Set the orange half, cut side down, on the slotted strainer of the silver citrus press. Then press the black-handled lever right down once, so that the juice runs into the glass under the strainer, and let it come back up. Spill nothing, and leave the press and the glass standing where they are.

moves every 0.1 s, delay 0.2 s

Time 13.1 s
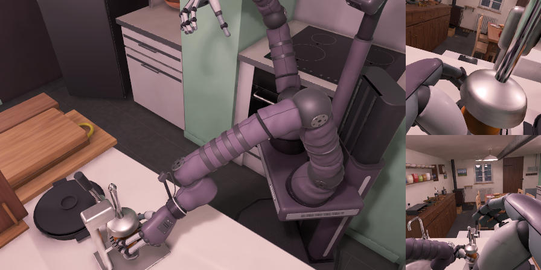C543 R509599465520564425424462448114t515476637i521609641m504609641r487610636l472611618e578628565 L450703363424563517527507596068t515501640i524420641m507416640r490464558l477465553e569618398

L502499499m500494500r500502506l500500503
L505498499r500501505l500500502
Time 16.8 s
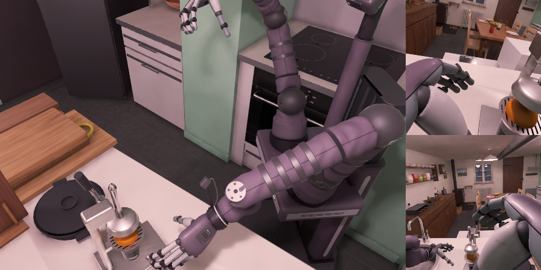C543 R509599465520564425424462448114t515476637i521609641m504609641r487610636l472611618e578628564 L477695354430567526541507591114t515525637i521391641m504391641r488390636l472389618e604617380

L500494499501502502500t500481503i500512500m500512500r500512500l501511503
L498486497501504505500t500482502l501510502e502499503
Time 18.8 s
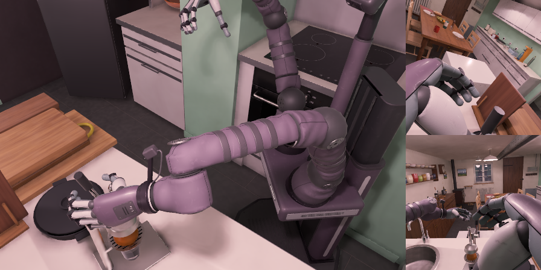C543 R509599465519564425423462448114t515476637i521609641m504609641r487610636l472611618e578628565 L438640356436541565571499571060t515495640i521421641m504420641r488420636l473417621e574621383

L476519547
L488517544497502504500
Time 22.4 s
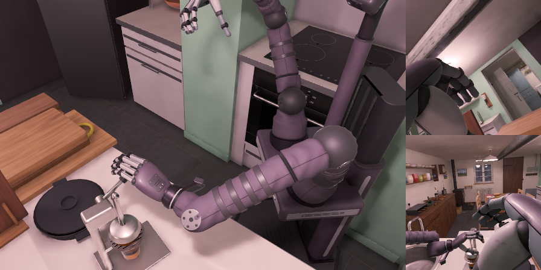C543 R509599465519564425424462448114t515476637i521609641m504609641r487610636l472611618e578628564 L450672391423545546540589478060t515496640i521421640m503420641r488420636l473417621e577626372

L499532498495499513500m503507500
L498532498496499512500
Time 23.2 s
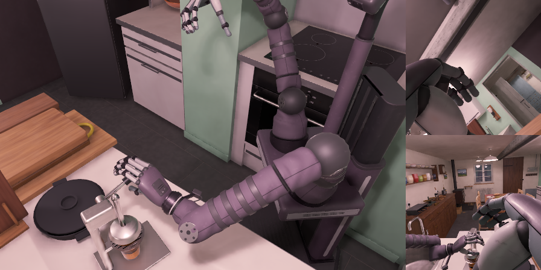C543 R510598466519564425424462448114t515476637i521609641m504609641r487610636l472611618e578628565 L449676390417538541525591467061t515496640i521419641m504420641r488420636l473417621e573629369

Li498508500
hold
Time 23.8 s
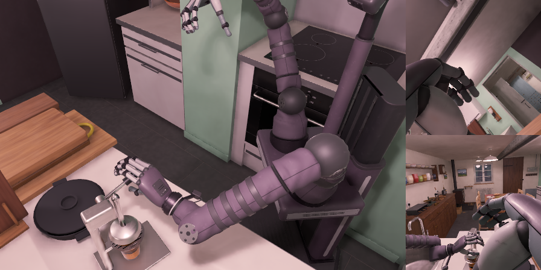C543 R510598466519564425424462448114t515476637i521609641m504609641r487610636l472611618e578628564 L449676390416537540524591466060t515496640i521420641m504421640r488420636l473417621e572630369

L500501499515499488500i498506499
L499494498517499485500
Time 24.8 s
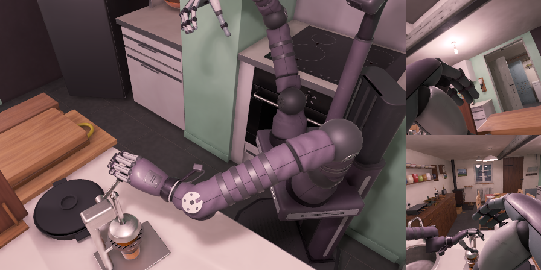C543 R509598465520564425424462448114t515476637i521609641m504609641r487610636l472611618e578628564 L450666392435551555561579498057t515496640i520423641m506423641r488420636l473417621e580623375

L488481490521493486500
L486482489521492486500
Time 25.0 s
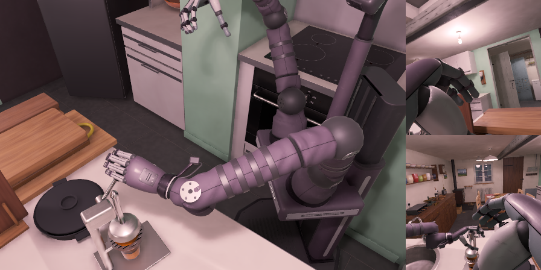C543 R509598465520564425424462448114t515476637i521609641m504609641r487610636l472611618e578628564 L449662391439552560568573507059t515496640i521421641m505421641r488420636l473417621e581622376

L485484489521490487500
L483486488520489487500
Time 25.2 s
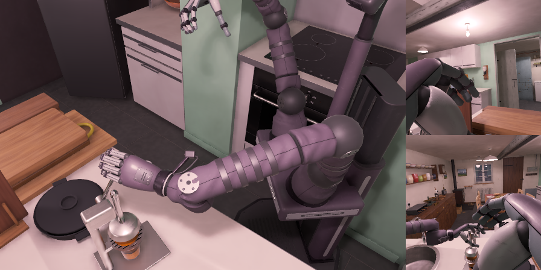C543 R509598465520564425424462448114t515476637i521609641m504609641r487610636l472611618e578628564 L447659391441550563574566517060t515496640i521421641m504420641r488420636l473417621e581622376

L482487487520488487500
L481489486519488486500
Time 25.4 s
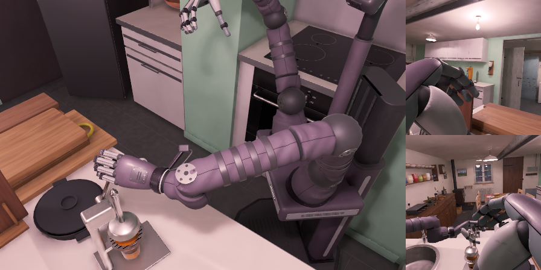C543 R509598465520564425424462448114t515476637i521609641m504609641r487610636l472611618e578628564 L445655390442547566577557528060t515496640i521420641m504420641r488420636l473417621e580622377

L481491485519488486500i499500499
L480492485518488486500
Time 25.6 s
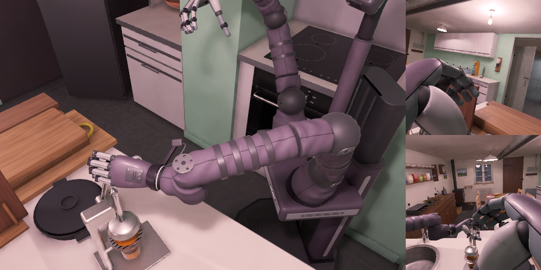C543 R509598465520564425424462448114t515476637i521609641m504609641r487610636l472611618e578628564 L442652388441545567579548538060t515496640i521420641m504420641r488420636l473417621e580621378

L480491487517487486500t500505500i500494500m500495500r500494500l500495500
L479491486516487486500t500512500i500486500m500488500r500487500l500491500
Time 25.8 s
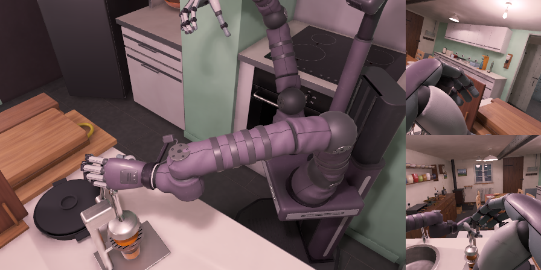C543 R509599465520564425424462448114t515476637i521609641m504609641r487610636l472611618e578628564 L438651386440543568580537547060t515496640i521420641m504420641r488420636l473417621e578621380

L478491484515487486500i500485500l500491500
L481490477514488486500i500489499l500493500
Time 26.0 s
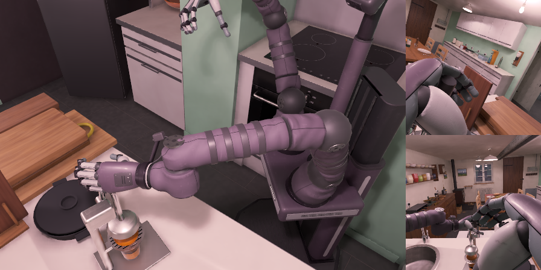C543 R509599465520564425424462448114t515476637i521609641m504609641r487610636l472611618e578628564 L435650383440542568579525555063t515497640i520419640m504419641r488419636l473416621e575621382

L487488469512489487500
L503481459508492491500
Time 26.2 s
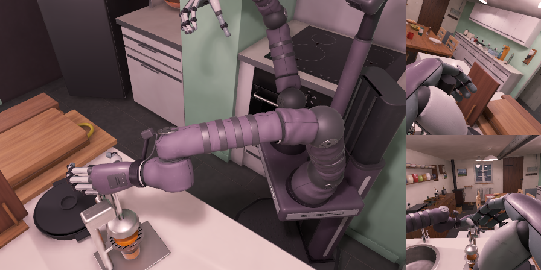C543 R509599465520564425424462448114t515476637i521609641m504609641r487610636l472611618e578628564 L431649381439541567577513562082t515506640i520407640m504410641r488409636l473409621e572621385

L518476451i501502501
L529473445i501505501
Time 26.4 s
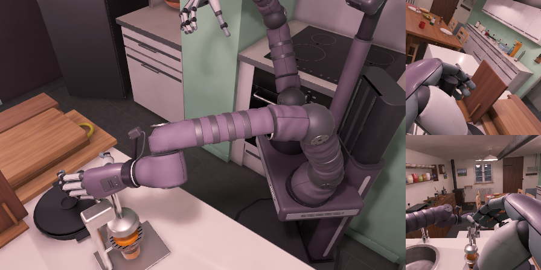C543 R509599465520564425423462448114t515476637i521609641m504609641r487610636l472611618e578628564 L428648376438541567574501568087t515508640i520403640m504408641r488407636l473405621e568622388

L533472444
L533472445i500503500
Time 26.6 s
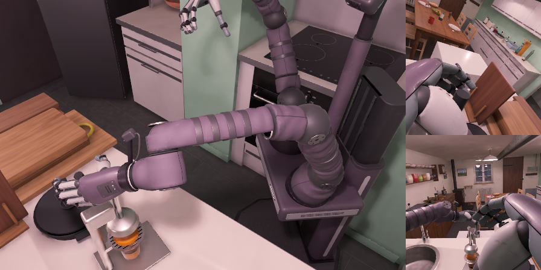C543 R509599465520564425424462448114t515476637i521609641m504609641r487610636l472611618e578628564 L430644369437541566571496570087t515508640i521403640m504408641r488407636l473405621e567623387

L532472448
L528477456
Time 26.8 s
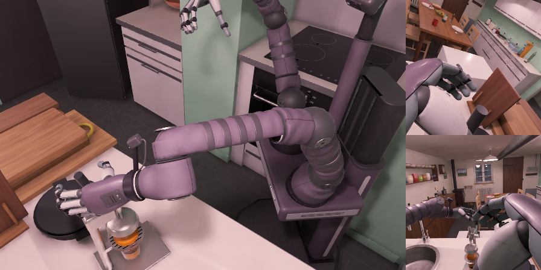C543 R509598465519564425424462448114t515476637i521609641m504609641r487610636l472611618e578628565 L435640359437541566571496570085t515508640i521407641m504408641r488407636l473405621e569623384

L522482467
L513489481
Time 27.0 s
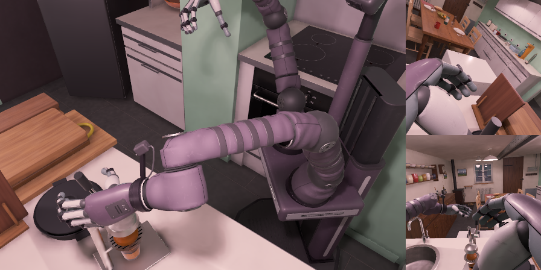C543 R509599465519564425423462448114t515476637i521609641m504609641r487610636l472611618e578628565 L440635350437541566571496570085t515508640i521408640m504408641r488407636l473405621e570624382

hold
hold
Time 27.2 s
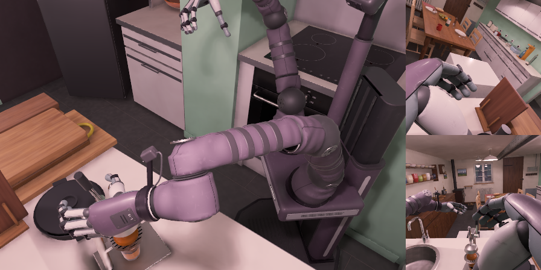C543 R509599465519564425424462448114t515476637i521609641m504609641r487610636l472611618e578628564 L444632343437541566571496570085t515508640i521408640m504408641r488407636l473405621e570625379

hold
L502499500
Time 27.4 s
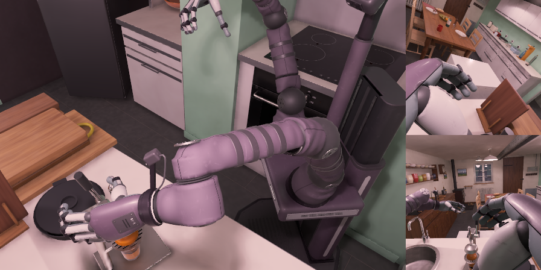C543 R509599465520564425424462448114t515476637i521609641m504609641r487610636l472611618e578628564 L446630341437541566571496570085t515508640i521408640m504408641r488407636l473405621e570625379

hold
hold
hold
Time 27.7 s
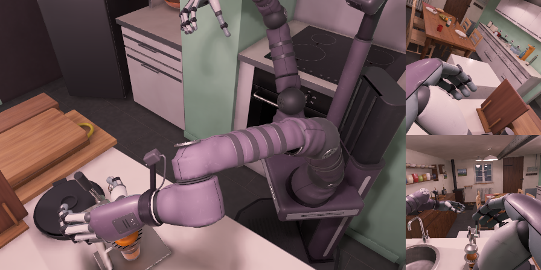C543 R509599465520564425424462448114t515476637i521609641m504609641r487610636l472611618e578628564 L446630341437541566571496570085t515508640i521408640m504408641r488407636l473405621e570625379

hold
hold
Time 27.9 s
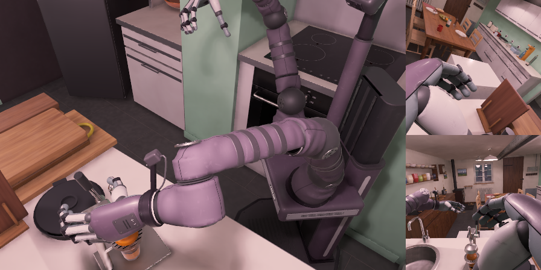C543 R509599465520564425424462448114t515476637i521609641m504609641r487610636l472611618e578628564 L446630341437541566571496570085t515508640i521408640m504408641r488407636l473405621e570625379

hold
hold
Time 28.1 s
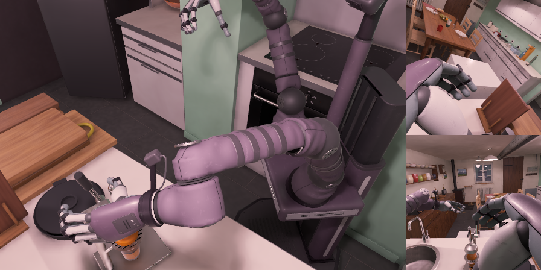C543 R509599465520564425424462448114t515476637i521609641m504609641r487610636l472611618e578628564 L446630341437541566571496570085t515508640i521408640m504408641r488407636l473405621e570625379

hold
hold
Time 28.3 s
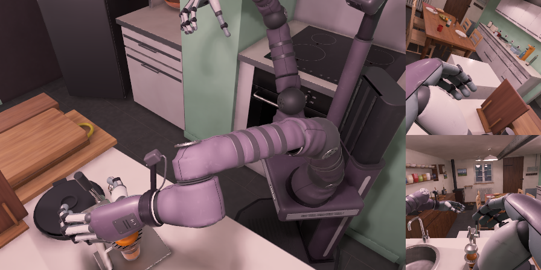C543 R509599465520564425424462448114t515476637i521609641m504609641r487610636l472611618e578628564 L446630341437541566571496570085t515508640i521408640m504408641r488407636l473405621e570625379

hold
hold
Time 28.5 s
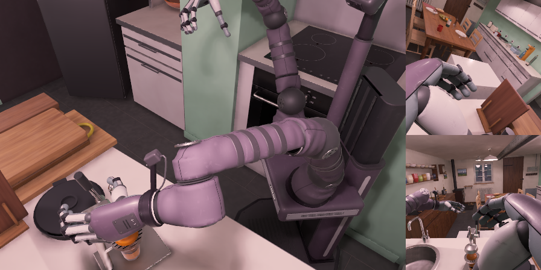C543 R509599465520564425424462448114t515476637i521609641m504609641r487610636l472611618e578628564 L446630341437541566571496570085t515508640i521408640m504408641r488407636l473405621e570625379

done
